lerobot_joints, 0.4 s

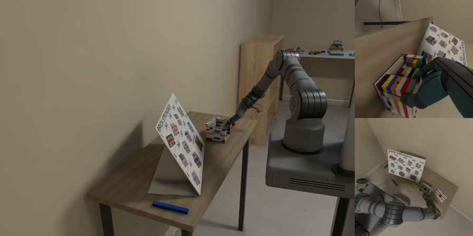R joints 72 59 7 76 -134 -74 -11, 373 -354 72, 67 -7 -74, 11 99 0, 16, tips 12 19 104, 12 59 105, 6 38 53. Torso joints 570. Base. Camera 179 1063 654, 30 -88 -37, -95 -31 -3
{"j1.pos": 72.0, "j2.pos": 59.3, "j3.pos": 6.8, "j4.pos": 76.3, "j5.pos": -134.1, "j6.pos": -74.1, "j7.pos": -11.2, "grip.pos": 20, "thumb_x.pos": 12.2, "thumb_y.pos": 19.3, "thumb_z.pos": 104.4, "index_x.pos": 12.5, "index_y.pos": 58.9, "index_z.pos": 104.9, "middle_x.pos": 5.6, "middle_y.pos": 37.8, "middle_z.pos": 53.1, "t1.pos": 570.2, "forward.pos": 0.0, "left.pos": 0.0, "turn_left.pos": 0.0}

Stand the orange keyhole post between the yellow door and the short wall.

{"j1.pos": 71.8, "j2.pos": 59.8, "j3.pos": 6.8, "j4.pos": 75.9, "j5.pos": -134.0, "j6.pos": -74.0, "j7.pos": -11.2, "grip.pos": 2, "thumb_x.pos": 13.6, "thumb_y.pos": 29.1, "thumb_z.pos": 102.3, "index_x.pos": 13.6, "index_y.pos": 50.0, "index_z.pos": 103.1, "middle_x.pos": 5.6, "middle_y.pos": 37.9, "middle_z.pos": 53.0, "t1.pos": 570.1, "forward.pos": 0.0, "left.pos": 0.1, "turn_left.pos": 0.0}
